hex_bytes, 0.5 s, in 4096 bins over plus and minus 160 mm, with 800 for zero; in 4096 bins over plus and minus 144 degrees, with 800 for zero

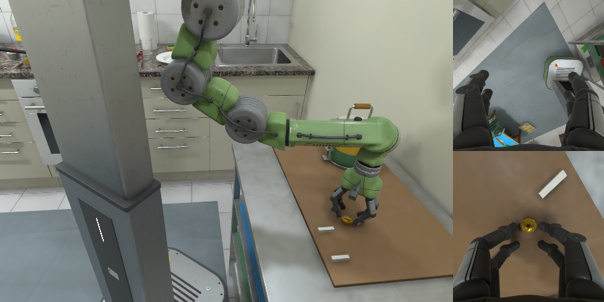R 360 592 589, -1 100 0, -81 0 58, 32, tips 18 -24 147, 18 24 146, -18 24 147, -18 -24 147. L -450 433 1236, 0 100 0, 83 0 -55, 126, tips 18 74 147, 18 -74 147, -18 -74 147, -18 74 147. Base. Camera 629, 2 56 83, 100 -3 0

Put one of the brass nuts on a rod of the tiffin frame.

7F97FC8528047FE7F9C298008167FD8007E37F68007E87FE800826800800800800800800800000800800800800800800800800800800800800800800800
